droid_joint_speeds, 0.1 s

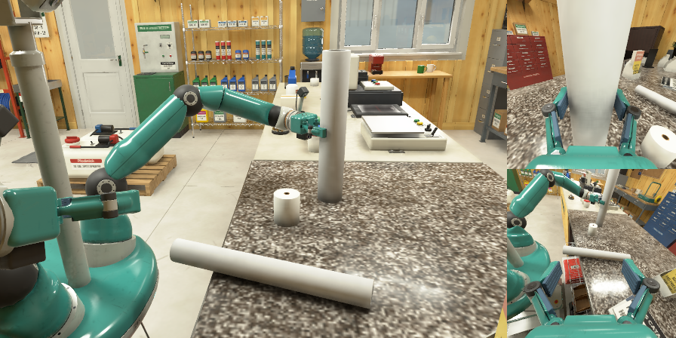R joints 44 -4 93 52 107 56, 349 -314 290, 33 89 -31, 94 -27 23, 96. L joints 27 35 68 81 67 66, 679 329 209, 72 -70 0, -70 -72 0, 70. Torso joints 522. Camera 584 -705 491, -12 93 -36, 99 11 -3

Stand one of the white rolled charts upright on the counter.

[0.00, 0.00, 0.00, 0.00, 0.00, 0.00, 0.00, 0.00, 0.01, -0.02, 0.00, 0.00, 0.02, 0.00, 0.000]
